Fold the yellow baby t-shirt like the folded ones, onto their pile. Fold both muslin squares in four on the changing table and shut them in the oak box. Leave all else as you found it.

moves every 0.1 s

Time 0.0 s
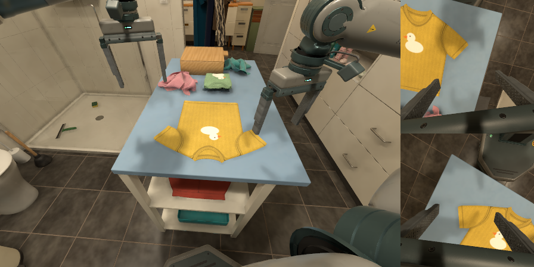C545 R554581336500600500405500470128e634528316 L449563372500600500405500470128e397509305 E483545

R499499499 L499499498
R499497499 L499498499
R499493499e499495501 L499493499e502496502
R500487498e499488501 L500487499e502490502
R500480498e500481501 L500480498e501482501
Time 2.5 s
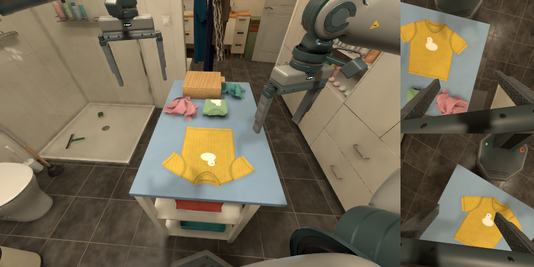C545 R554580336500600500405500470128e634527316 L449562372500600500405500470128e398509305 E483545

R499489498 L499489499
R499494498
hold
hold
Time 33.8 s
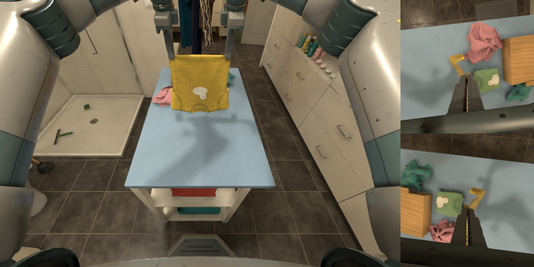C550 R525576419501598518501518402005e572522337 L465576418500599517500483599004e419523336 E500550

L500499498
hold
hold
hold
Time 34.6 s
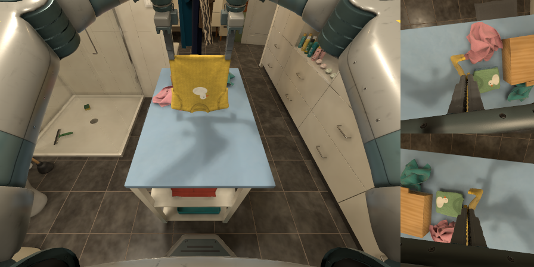C550 R525576419501598518501517402005e572522337 L465576418500599517499483599004e419523336 E500550

hold
hold
hold
hold
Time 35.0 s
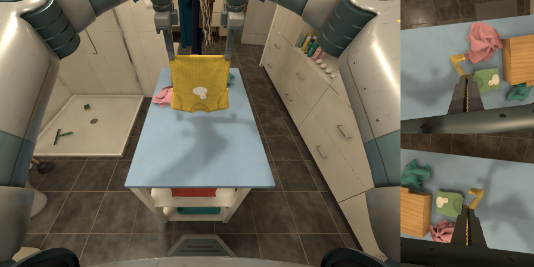C550 R525576419501598518501517402005e572522337 L465576418500599517499483599004e419523336 E500550

R500505493 L500505493
R500511487 L500511487
R501516482 L500516482
R501518480500500501500 L500518480
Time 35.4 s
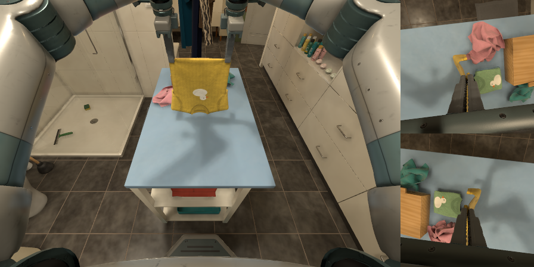C550 R525578417501598518501518402005e576524336 L465578416500598517499483598004e415524335 E500550

R500519479501500501500 L500519479501500500500
R500520477502500501500 L500520478503500500500
R500521476503500500500 L500521476504500500500e476508495
R500521475504500500500e523507495 L500521475504500500500e476507494
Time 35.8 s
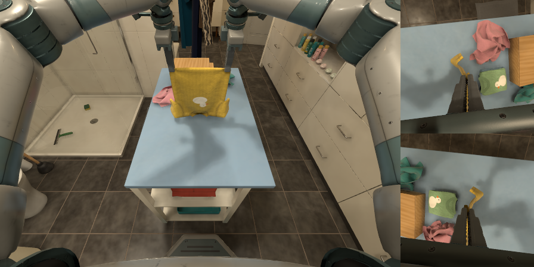C550 R525585410500598519500519402005e585527335 L465585410500598520499480598004e406527334 E500550

R500522474504500500500e521507495 L500521474503500500500e479508495
R501521474504500500500e520507495 L500522474503500500500e480509495
R500522474503500500500e517509496 L500523474503500499500
R500522475503500500500 L500522475504500500500
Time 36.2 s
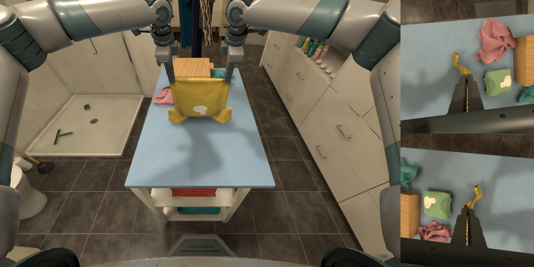C550 R525593401500597525500525403005e593528333 L466593400500597525499475597004e398529331 E500550

R500522475503500500500 L500522475503500500500
R500522475504500500500 L500522474503501500500
R500521474504500501500 L500522474503501500500
R500522474503500500500 L500522474504500500500
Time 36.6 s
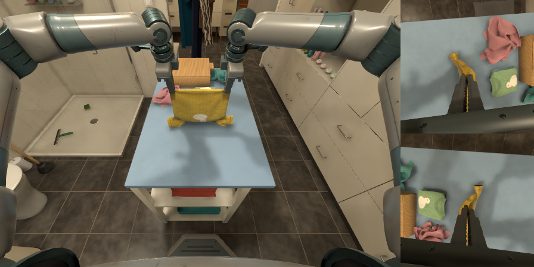C550 R525601393500596529500529404005e599531331 L466601392500596529500471596004e392532330 E500550

R500522474503500500500 L500521475504500500500
R500522475503500500500 L500521475504500500500
R500522475504500500500 L499522475503500500500
R501522475504500500500e510510497 L500522474503500500500
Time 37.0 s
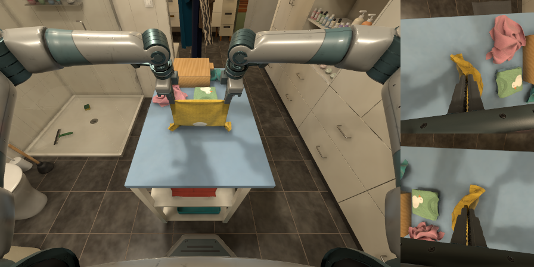C550 R525609385500594533500533406005e603535330 L466609384500594533500467594004e388536328 E500550

R500522474503499500500e507510498 L500522474503500500500
R500522474503499500500e506510498 L500522475504500500500e492509498
R500522474504500500500 L500523474504500500500
R501523474504500500500 L500523474504500500500
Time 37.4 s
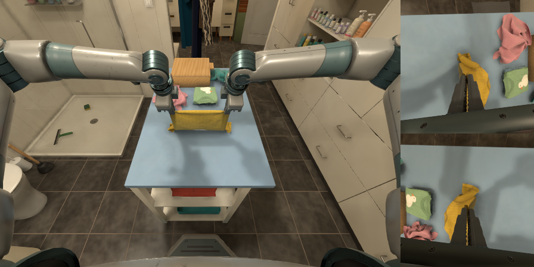C550 R525617377500593537501537407005e606538329 L466617376500593538500462593004e385539327 E500550

R501524473504500500500 L500524473504500500500
R500524473504500500500 L500524474504500500500
R500524473505500500500 L500524473505500500500
R500524473505500500500 L500524473505500500500
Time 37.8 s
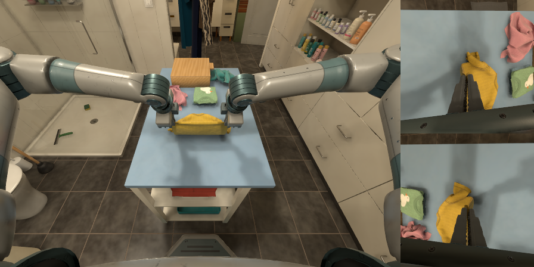C550 R526625368500591542501542409005e607544329 L466625367500591542500458591004e384545327 E500550

R500524474505500500500 L499524473505500500500
R500524473504500500500 L500524474505500500500
R500524473505500500500 L500524473504500500500
R500524473505500500500 L500524473504500500500
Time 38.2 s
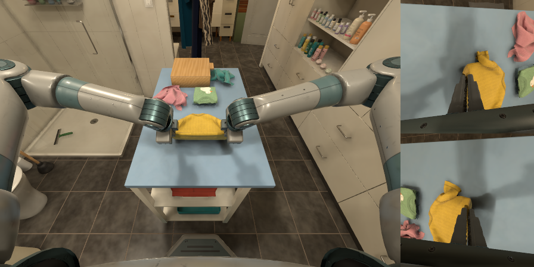C550 R526633359500588547501547412005e607551330 L466634359500588548500452588004e384552328 E500550

R500524473505500500500e494525502 L500524473505500500500
R500524474505500500500e491523503 L500524473505500500500
R500524473505500500500e492526502 L500524473505500500500
R500524473504500500500 L500524473505500500500
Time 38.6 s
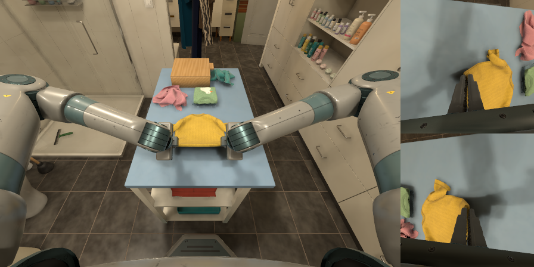C550 R526642350500585553501553415005e605560331 L466642350500585553499447585004e385562328 E500550

R500522474504500500500 L500523474505500500500
R500522474504500500500 L500522474504500500500
R500521473 L500521473503500501500e510526501
R500519473502500500500 L500519474e510524500
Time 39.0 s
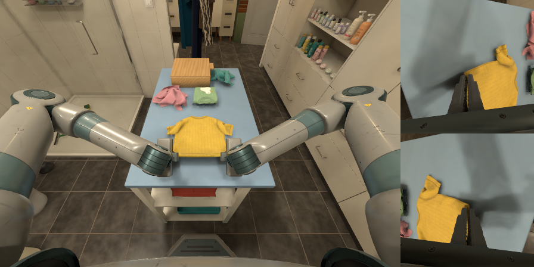C550 R526649343499583556500556417005e602571331 L466649342500583556499444583004e388572328 E500550

R500517473 L500517474e509523499
R500515475 L500515476500500500500e506520498
R500511482 L500510482
L500505490
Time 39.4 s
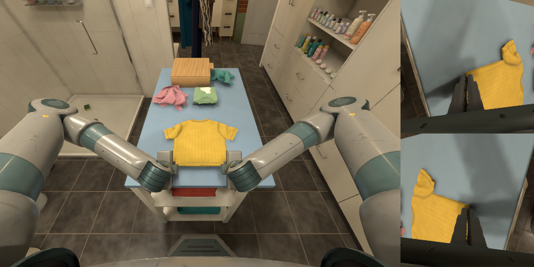C550 R526655334499582557501557418005e600578330 L466655334500582557500443582004e391579328 E500550

hold
hold
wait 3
R500499500
L500499500
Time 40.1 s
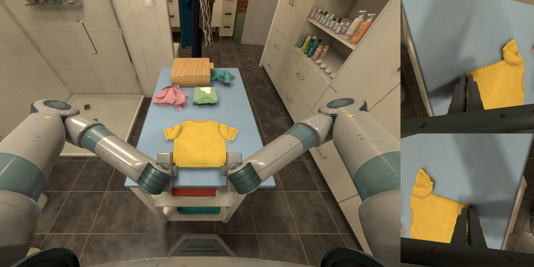C550 R526656333499582557501557418005e600579330 L466656333500582557500443582004e391579328 E500550

hold
hold
hold
R500498499500500500507 L500498499500500500507
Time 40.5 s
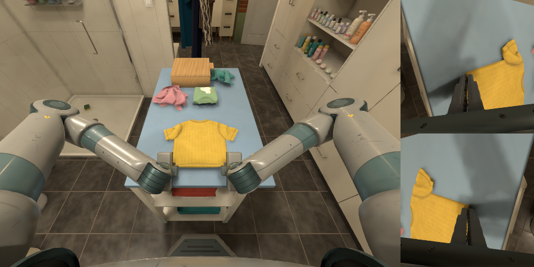C550 R526656334499582557501557418007e600579330 L466656333500582557500443582005e391579328 E500550

R500497498500500500518 L500497498500500500518
R500496498 L500496498
R500495497500500500509 L500495497500500500509
R500493496497500500500 L500493496497500500500
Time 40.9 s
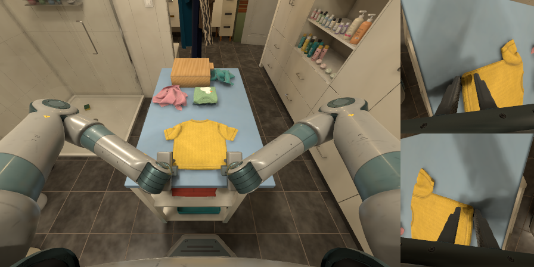C550 R526655333499582557501557418032e600578330 L466655333500582557500443582031e391579328 E500550

R500490494494500500509 L500490494494500500509
R500487493491500499500 L500487493491500500500
R500486493489500499500 L500486494489500500500
R501482498486500500500e511465501 L499482498486500500500
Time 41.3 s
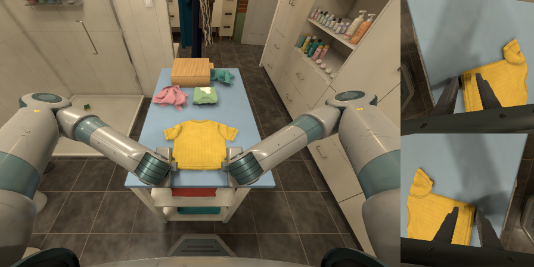C550 R526651331500588548501548412041e601573331 L466651331500588548500452588040e390574328 E500550

R503478503483500500500e518458498 L497478503483500500500
R503474508481500500500e520452497 L497474507481500500500
R504472508479500500503e519457494 L497472508480500500503
R503471508479501500500 L497471508479500500500
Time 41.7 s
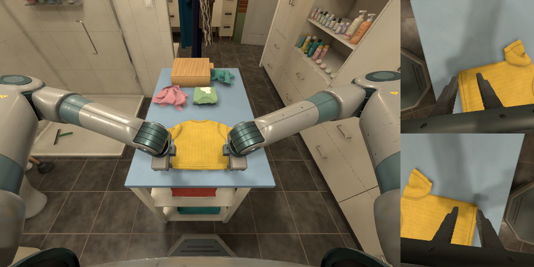C550 R527643334501596527501527404044e606559330 L465643333500596528500472596043e384560327 E500550

R503470508479501500500 L497470508479500500500
R503471507479501500500 L497471508479500500500
R503472507480500501500 L497472507480500499500
R502480504486500501500 L498480504486500499500
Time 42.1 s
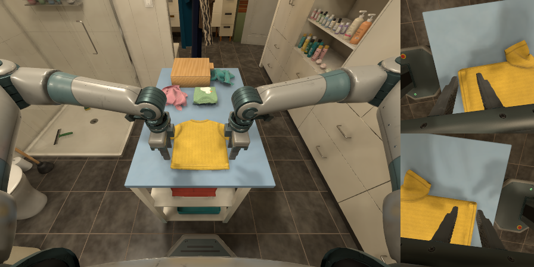C550 R528633337501600504500504400044e610549328 L463633336500600504500496600043e381550326 E500550

hold
L500496498498500500500
R500499498
L500499499
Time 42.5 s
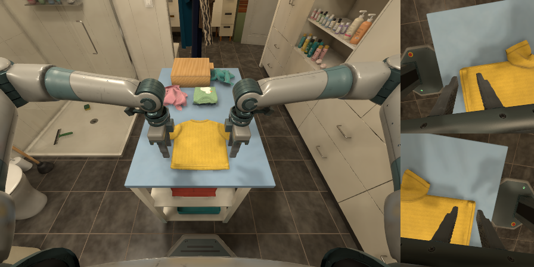C550 R528631337500600500500500400044e611547328 L463631336500600500500500600043e380548325 E500550

R499501500500500500486 L501502500500500500486
R493512504 L507513504e510505506
R485525509500500500485 L514525509500500500486e518513511
R479535513 L520534513
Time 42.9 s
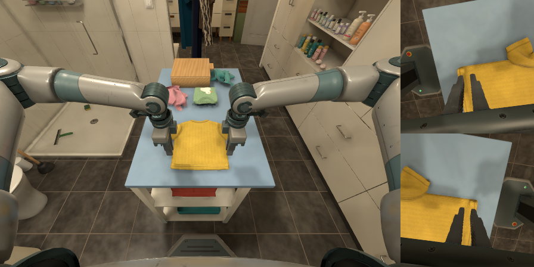C550 R526635338500600500500500400015e608550330 L465635338500600500500500600015e383550327 E500550

R477538515500500500485 L522538515500500500485
R477538516e474524512 L523537516
R478536514e473522511 L522537513
R485531509 L516531509
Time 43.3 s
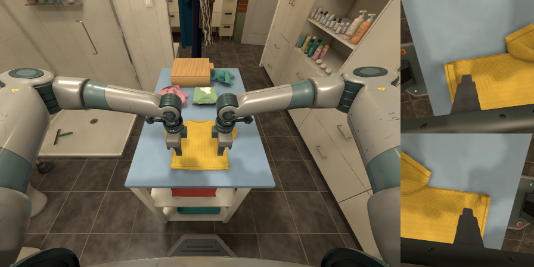C550 R518648343501600499500499400000e599558333 L473648343500600499500501600000e392558331 E500550

R491525504 L510525504
R497520500 L505520501
R498518498 L503518498
R499512492 L502513492
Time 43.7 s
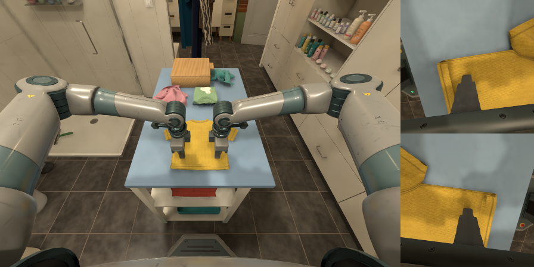C550 R516657345500600499500499400000e596563334 L476657344500600500500500600000e395564332 E500550

R499506486 L501506485
R500501481 L500500480
R500499479 L500499479
R500499478 L500499478
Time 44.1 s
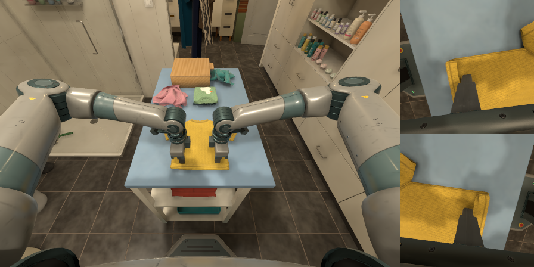C550 R516658339500600500500500400000e596565334 L476658338501600500500500600000e395566332 E500550

R500499478 L500499479
R500499479 L500499479
R500499479 L500499479
R500499479 L500499478
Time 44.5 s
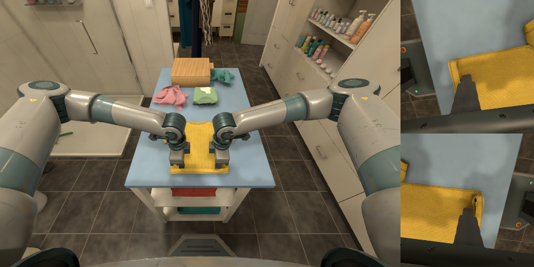C550 R516658332500600500500500400000e597566334 L476658331500600500500500600000e394567331 E500550

R501499478 L500499478e503499501
R500499478 L500499478e503499501
R500500478 L500499479e502502500
R500500478 L500500479e501506499
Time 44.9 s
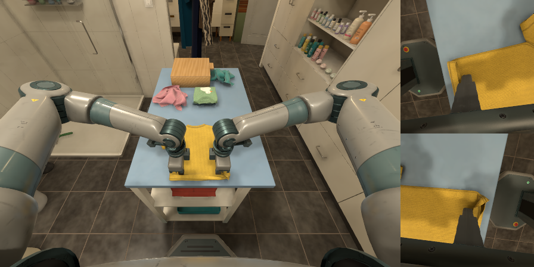C550 R516658325500600500500500400000e597567333 L476658324500600500500500600000e394567332 E500550

R500498480500500500510 L500498480500500500510e501503500
R501489486 L499490486e501495501
R502479493500500500520 L498479493500500500510e499486501
R502472500 L498472499e496483500
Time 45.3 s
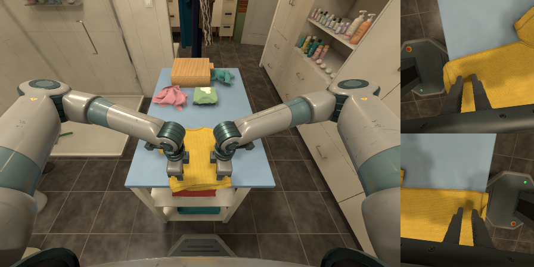C550 R516654321500600500500500400020e597566334 L475654320500600500500500600020e394566332 E500550

R502469501500500500510 L497469501500500500510e496479500
R502469502 L497469501e497479500
R502471501 L497470502
R502479501e503483500 L498479501
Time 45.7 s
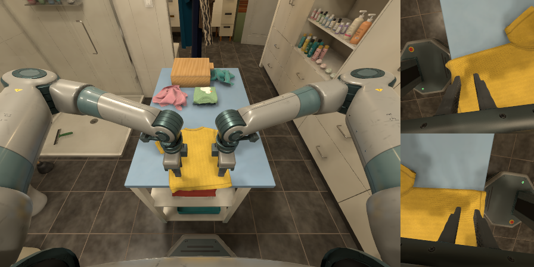C550 R517644322500600500500500400030e599559334 L475644321500600500500500600030e393559332 E500550

L499489500
hold
hold
hold
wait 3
